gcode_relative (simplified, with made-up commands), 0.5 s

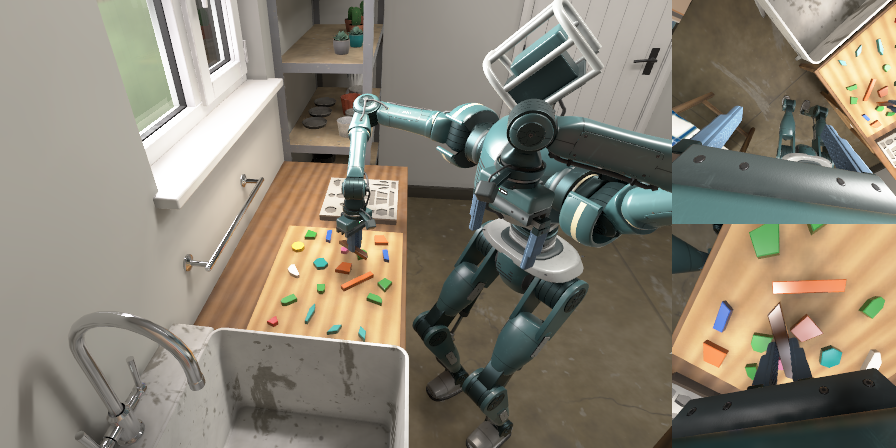R 393 -265 89, 0 0 -100, 95 31 0, 17. L 381 239 451, 0 0 -100, 0 -100 0, 110. Base. Camera 867 614 887, -35 -74 -58, -90 44 -3

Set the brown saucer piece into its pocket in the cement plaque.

T1 G91 G1 X-68.0 Y-79.5 Z0.7 A-0.1 B0.2 C-14.4 S0.4
